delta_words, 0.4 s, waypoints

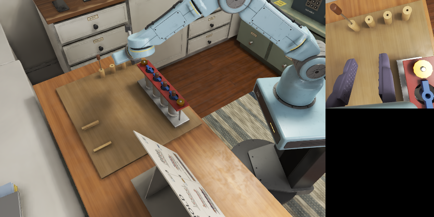R -154 670 844, -38 72 58, 85 1 53, 34. Camera 1703, -1 76 65, 100 2 0

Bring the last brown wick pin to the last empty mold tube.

R left 126 down 9 away 74 tipaway 3 ccw 28 tipleft 2
